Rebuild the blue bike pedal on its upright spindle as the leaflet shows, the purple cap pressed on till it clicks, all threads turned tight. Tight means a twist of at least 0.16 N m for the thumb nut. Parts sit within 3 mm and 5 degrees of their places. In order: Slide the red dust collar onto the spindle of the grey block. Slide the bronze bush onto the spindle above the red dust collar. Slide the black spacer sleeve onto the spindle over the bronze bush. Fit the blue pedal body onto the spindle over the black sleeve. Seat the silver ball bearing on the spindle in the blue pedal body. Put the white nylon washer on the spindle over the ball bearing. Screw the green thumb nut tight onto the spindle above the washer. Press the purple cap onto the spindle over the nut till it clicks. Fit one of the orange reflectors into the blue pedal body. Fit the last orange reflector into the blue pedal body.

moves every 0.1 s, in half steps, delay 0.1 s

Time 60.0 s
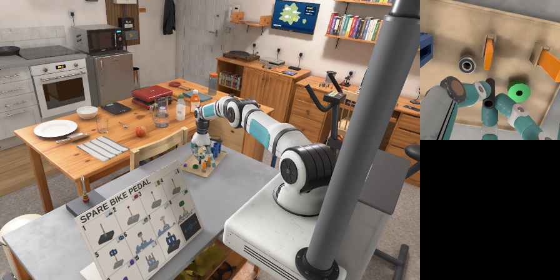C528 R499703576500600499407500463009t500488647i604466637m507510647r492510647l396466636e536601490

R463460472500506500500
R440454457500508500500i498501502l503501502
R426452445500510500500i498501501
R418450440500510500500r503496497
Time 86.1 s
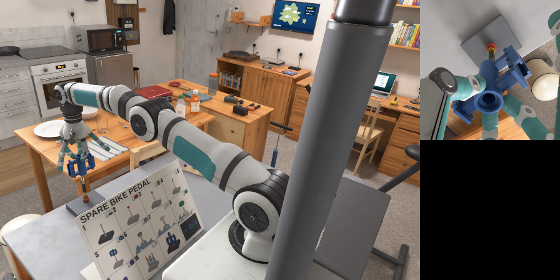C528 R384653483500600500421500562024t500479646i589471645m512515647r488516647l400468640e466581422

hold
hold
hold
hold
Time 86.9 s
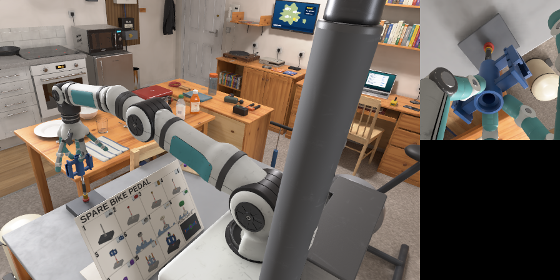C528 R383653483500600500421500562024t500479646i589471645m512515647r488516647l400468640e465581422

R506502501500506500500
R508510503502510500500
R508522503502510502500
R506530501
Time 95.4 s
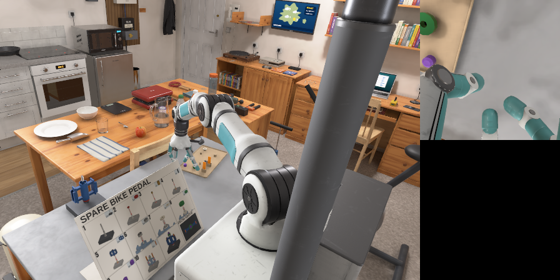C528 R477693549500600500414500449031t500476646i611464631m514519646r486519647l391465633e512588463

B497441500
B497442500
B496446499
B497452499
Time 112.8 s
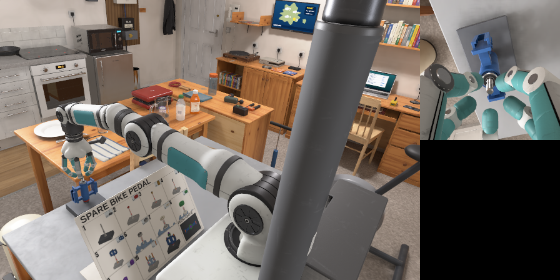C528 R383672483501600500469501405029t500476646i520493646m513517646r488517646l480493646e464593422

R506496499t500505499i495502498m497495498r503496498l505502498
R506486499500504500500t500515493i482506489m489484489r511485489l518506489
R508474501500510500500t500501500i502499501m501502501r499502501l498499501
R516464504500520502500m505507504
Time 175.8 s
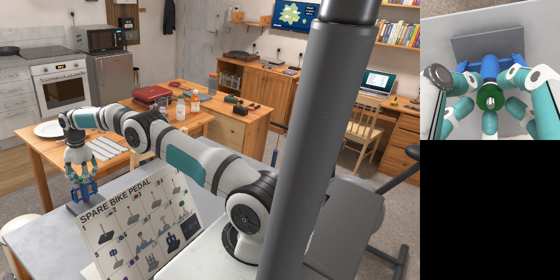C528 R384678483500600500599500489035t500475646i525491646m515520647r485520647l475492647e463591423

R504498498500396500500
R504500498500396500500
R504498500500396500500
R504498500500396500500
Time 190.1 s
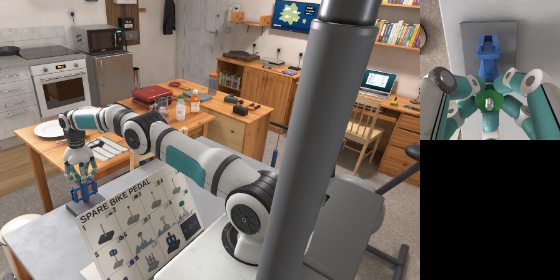C528 R384679483500600500483500401024t500479646i519493646m512515646r489516646l481494647e463592423

R504498498500608500500i480507488m487484488
R504498498500608500500
R506498499500608500500
R506498499500608500500
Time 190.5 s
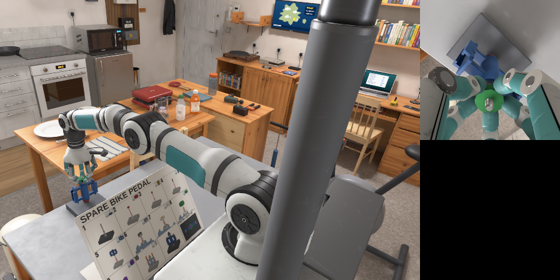C528 R384679483500600500417500444023t500480646i519494646m511515646r489516646l481493646e463592423

R506498499500608500500
R506498499498608500500
R506498499498608500500
R506498499500606500500
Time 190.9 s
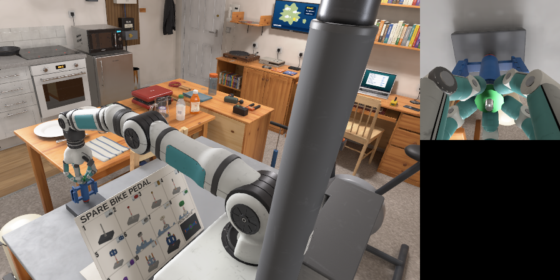C528 R383679483500600500402500521023t500480646i519494646m511516646r489516646l481493646e463592423

R506498499500606500500
R506498499500608500500
R506498499500608500500
R504498496500608500500t500513493i480506489m488483489r509482489l521507488
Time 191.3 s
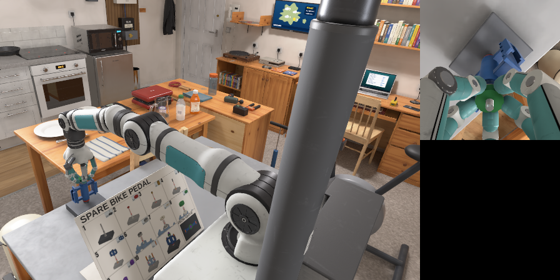C528 R384679484500600500446500584023t500480646i519494646m511516646r489516646l481493646e463592423

R504498496500608500500
R504498496500608500500
R504498496500608502500
R504498496500608502500
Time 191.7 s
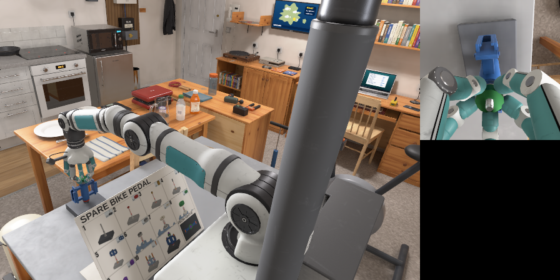C528 R384679484501600500523500597023t500480646i519494646m511515646r489516646l481493646e463593423

R504498496500604500500
R504498498500590500500
R504498498500576500500
R502498498500570502500i480507488m486485488r507481489
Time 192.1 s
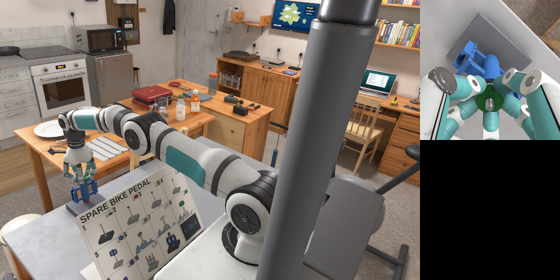C528 R384679483500600500583499556023t500480646i519493646m513514646r490516646l481495646e463592423

R502498498500570502500i480508488m485486488l520503489
R502498498500572500500
R502498498500564500500i482512488m482488488r503478489l521498489
R502496496500536500500i485515489m481491489r502477489l523494489
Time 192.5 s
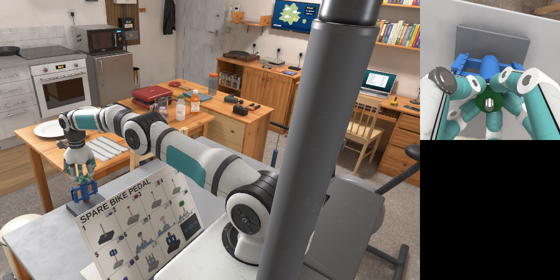C528 R384679484500600500600500507023t500480646i516489646m515511645r493518646l480499646e463592423

R504496496500512500500i486517489m479492489r501476488l524491488
hold
Ri486518489m478493489l524490489
Rt500512494i490513493m482495492r505484491l517493493
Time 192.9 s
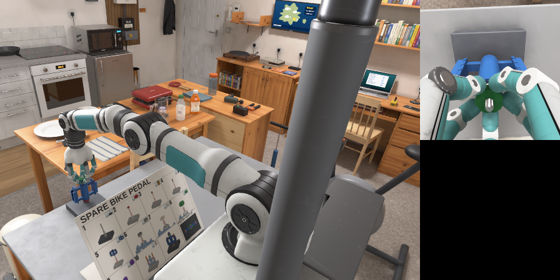C528 R384679483500600500600500491023t500480646i517489646m515511645r489516646l480498646e463592423

Rt500497501i503508501m488504498r498493498l504491500
Rt500472508i543490508m508523507r482519507l459483507
Rt500447506i575479497m532549505r466544505l430474498
Rt500445501i585472480m540553500r465553500l417475482
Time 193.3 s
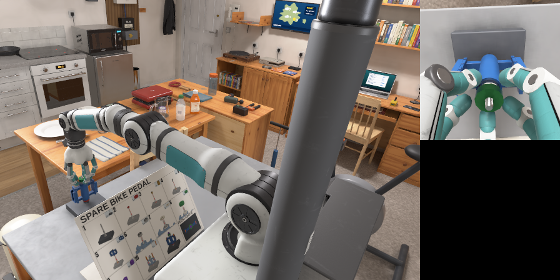C528 R384679483500600500600500491033t500472649i527492650m512518647r484517648l474489650e463592423

Rt500460494r476539495l443484477
R504498500t500478494i529490481m514520494r487521494
Rt500489496l487497490
Rt500495498r497504498l494498494
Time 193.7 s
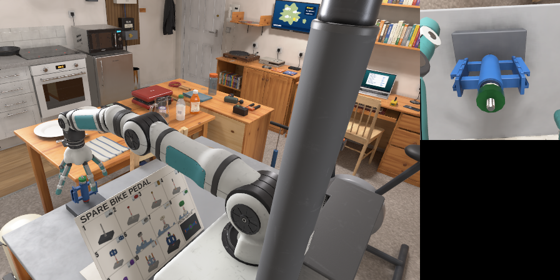C528 R384679483500600500600500491156t500414648i609465633m551569648r450569648l393465635e463592423

hold
R504496498t500506500m499499500r501499500
R504488498t500510500m497496499r503496500
R504478498t500512500m495493499r505493500
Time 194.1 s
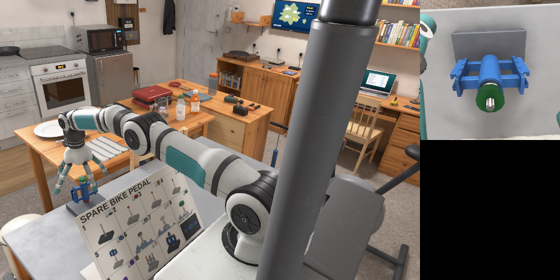C528 R384678483500600500600500491158t500413647i612463629m552571647r448571647l388464629e463592423

R504466500t500510499m494492499r506492499
R508458503500498500500t500507500m494492500r506492500
R521456510500492500500t500505500m494492500r506492500
R540468523500484500500t500505500m493492500r506491500
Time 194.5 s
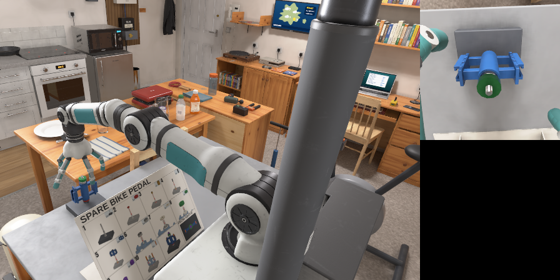C528 R384671484500600500600500492135t500425647i612463629m545561647r455561647l388464629e463588422

R562488541500476502500t500505500m493491500r507491500
R578508553498470500500t500506500m493491500r506491500
R584522560500466500500t500507500m493491500r506491500
R580530557500464500500t500507500m493491500r507491500
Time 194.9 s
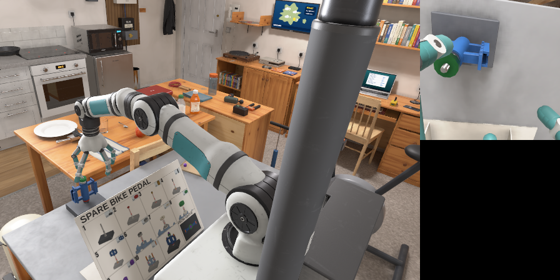C528 R398670493500600500599500511113t500432647i612463629m536551647r463551647l387464629e469579426

R578532553500464500500t500508500m493490500r507491500
R577536551500464500500t500508500m493490500r507491500
R575538551500464500500t500508500m493490500r507491500
R575542551500464500500t500508500m493490500r507490500
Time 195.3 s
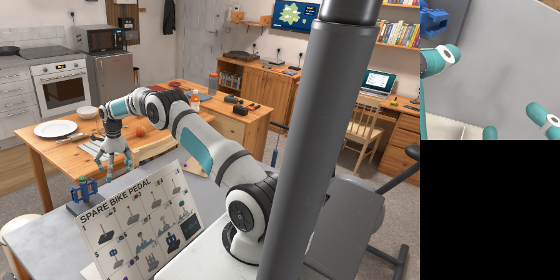C528 R414678505500600500593500538088t500442647i612463629m528539647r471540647l388464629e476578433

R575544553500464500500t500509500m493490500r507490500
R575544551500464500500t500510500m493491500r507490500
R573546551502466500500t500511500m493491500r507490500
R563544543502472500500t500511500m493491500r507491500
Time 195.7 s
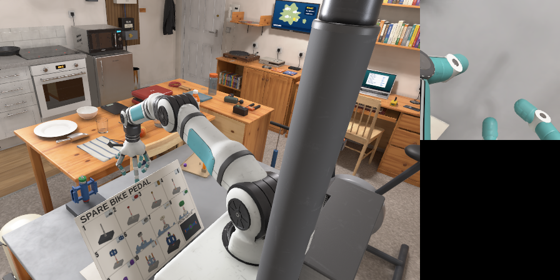C528 R429688517500600499579501561061t500454647i612463629m520528647r479528647l388464629e482583439

R545536529500482500500t500511500m493490500r507491500
R526524517500490500500t500511500m497495500r504495500
R511510505t500511500m497495499r504494499
R504500498502498500500t500511500m498496499
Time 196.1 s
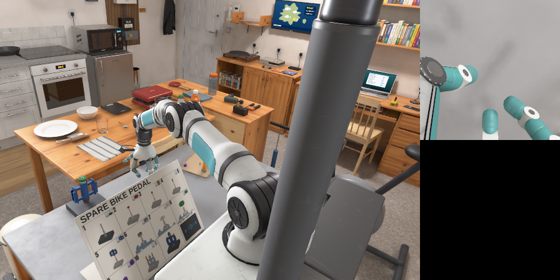C528 R438695523500600499571501570039t500466647i612463629m514519647r486520647l388464629e487590444

Rt500511500
R500496498t500505498i499500501m496495498r504495498l500500501
Rt500501500i501500500m499500500r500499500
Rt500501500 B500498500
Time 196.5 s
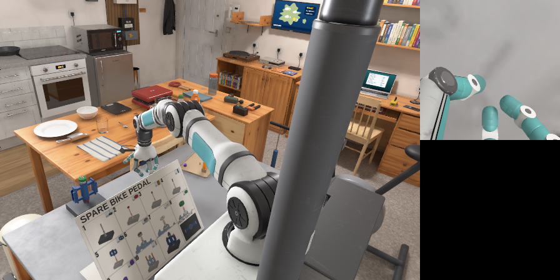C528 R438695523500600500570500571022t500479646i612463629m511514646r489515646l387463628e487589444

Rt500508497i497501502m497496498r503496498l503501502 B499491500
Rt500501500i499500500m501501501r500501501l501500500 B499480500
Rt500499501i502499498r499502501l499500499 B498467500
Rt500498502i502499498r498503501 B497456500
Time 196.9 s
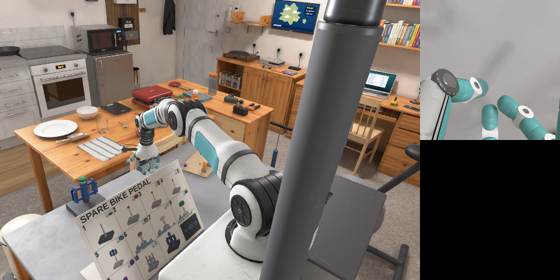C528 R440695525500600500570500571017t500483645i609465633m509513645r490513645l389464631e489589447

Ri503499497 B497447500
Ri503499497 B497441500
B496438500
B496438500
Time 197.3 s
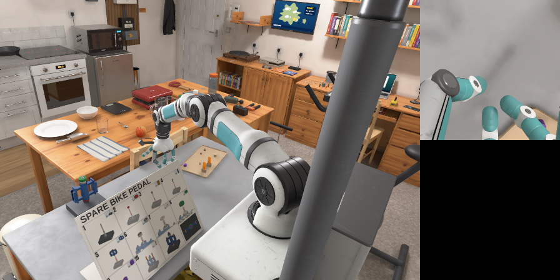C528 R457695544500600500570500571023t500481647i610464632m511516647r488516646l387464629e504590463

Ri504499497 B496440499
B496446499
Ri502500498 B497454500
B498464500
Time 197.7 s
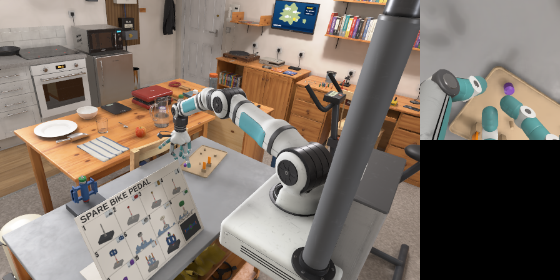C528 R475696564500600500571501571023t500481647i613463629m511516647r488516646l387464629e521589482

B499475500
B499488500
hold
hold
